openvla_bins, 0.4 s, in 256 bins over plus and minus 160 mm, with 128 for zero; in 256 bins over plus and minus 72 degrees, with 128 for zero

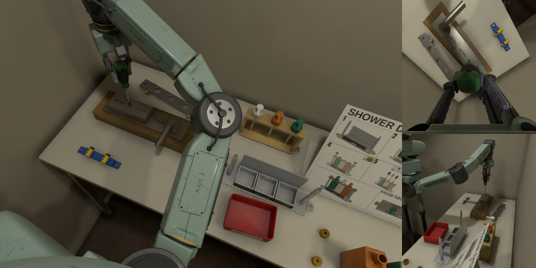R -227 -178 734, -7 52 85, -88 38 -30, 30. Base. Camera 797, 7 -52 -85

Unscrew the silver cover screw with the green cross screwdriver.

129 124 123 126 140 147 45 128 128 128
